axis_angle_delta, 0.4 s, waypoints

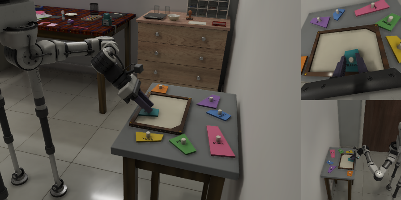R 722 42 791, 69 17 -70, 24 -97 0, 28. Base. Camera 987 -734 1262, -28 83 -48, 94 34 3

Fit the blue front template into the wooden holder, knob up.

position: 2.0 0.7 2.4; rotation: -0.01 0.00 1.00 4.7
base: 0.0 0.0 0.0
